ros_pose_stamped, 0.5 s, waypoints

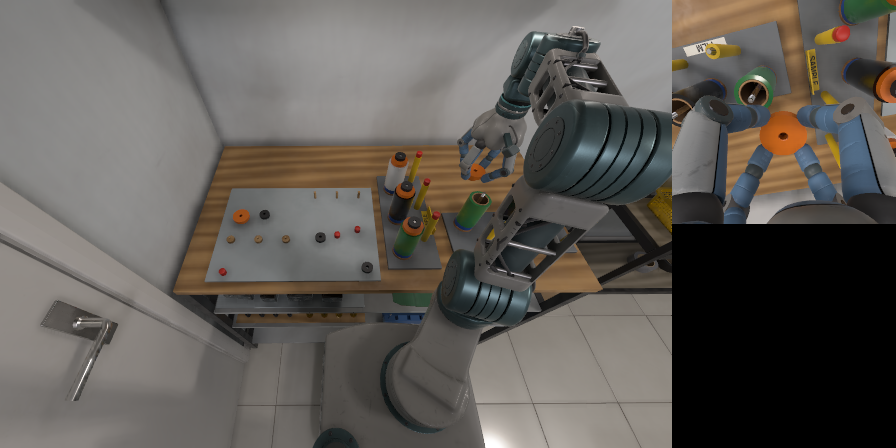R 526 -173 214, 0 1 -100, 82 58 1, 44, tips 0 -33 157, 32 0 157, 0 30 157, -31 0 157. Base. Head 2 55. Camera 12 165 686, 57 2 -82, 3 -100 0
pose: {position: {x: 0.5258, y: -0.1730, z: 0.2141}, orientation: {x: 0.459, y: 0.888, z: 0.004, w: 0.000}}
gripper: {position: 0.0440}
thumb: {thumb_x: 0.0000, thumb_y: -0.0329, thumb_z: 0.1566}
index: {index_x: 0.0321, index_y: 0.0000, index_z: 0.1572}
middle: {middle_x: 0.0000, middle_y: 0.0302, middle_z: 0.1574}
ring: {ring_x: -0.0309, ring_y: 0.0000, ring_z: 0.1571}
base: {forward: 0.0000, left: 0.0000, turn_left: 0.000}
head: {pan: 0.033, tilt: 0.960}

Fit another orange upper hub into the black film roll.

pose: {position: {x: 0.5055, y: -0.3218, z: 0.2021}, orientation: {x: 0.496, y: 0.868, z: 0.001, w: -0.001}}
gripper: {position: 0.0292}
thumb: {thumb_x: 0.0000, thumb_y: -0.0212, thumb_z: 0.1524}
index: {index_x: 0.0137, index_y: 0.0000, index_z: 0.1497}
middle: {middle_x: 0.0000, middle_y: 0.0108, middle_z: 0.1490}
ring: {ring_x: -0.0135, ring_y: 0.0000, ring_z: 0.1499}
base: {forward: -0.0002, left: 0.0000, turn_left: 0.000}
